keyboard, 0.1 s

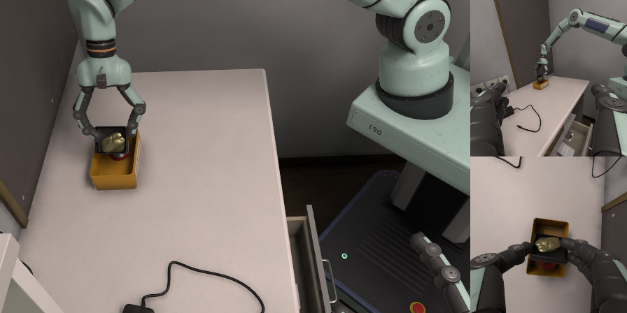R -284 754 692, -2 93 -38, -99 -7 -11, 60, tips 0 -43 176, 15 31 176, -15 48 178. L 214 599 258, -65 7 76, 76 4 65, 152, tips 0 92 177, 15 -91 178, -15 -91 178. Camera 883, 0 78 63, 100 0 0

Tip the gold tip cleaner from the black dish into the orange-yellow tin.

R> f3 s2 i1 x15
